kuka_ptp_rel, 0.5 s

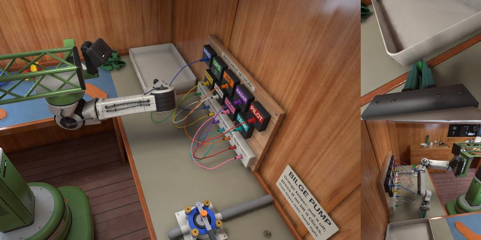R joints 16 98 -119 102 -125 16 45, 769 354 822, 25 70 -67, 94 -34 0, 14. Torso joints 335. Base. Camera 453 -827 1865, 28 64 -71, 94 -34 5

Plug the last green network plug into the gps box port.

PTP_REL {A1 7.05, A2 4.90, A3 11.16, A4 16.32, A5 -1.09, A6 12.51, A7 7.38}
GRIP(0.0)
